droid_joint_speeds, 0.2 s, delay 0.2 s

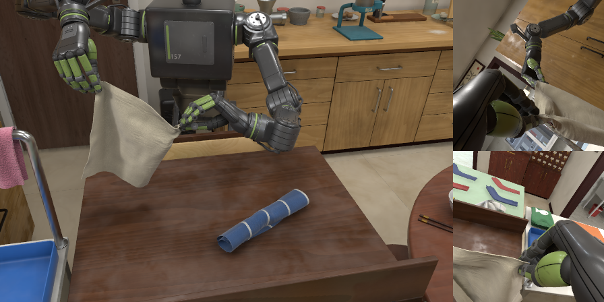R joints 119 39 -98 87 86 -59 57, 606 -129 1129, 16 30 -94, 99 0 17, 0, tips 15 42 125, 22 53 126, 4 46 125, -12 47 122, -28 49 109. L joints 60 18 -23 51 133 -78 -102, 609 67 1049, 29 -91 -31, 34 40 -85, 0, tips 14 -39 125, 21 -51 126, 4 -46 125, -13 -47 122, -28 -49 110. Torso joints 339. Base. Camera 1407 209 1496, -84 -5 -54, -7 100 1

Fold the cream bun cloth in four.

[0.04, -0.02, 0.12, -0.02, 0.05, 0.03, 0.12, 1.00, 0.000, 0.000, 0.000, 0.000, 0.000, 0.000, 0.000, 0.000, 0.000, 0.000, 0.000, 0.000, 0.000, 0.000, 0.000, 0.10, -0.11, -0.04, -0.32, -0.09, -0.32, -0.49, 1.00, 0.000, 0.000, 0.000, 0.000, 0.000, 0.000, 0.000, 0.000, 0.000, 0.000, 0.000, 0.000, 0.000, 0.000, 0.000, 0.000, 0.000, 0.000, 0.00]
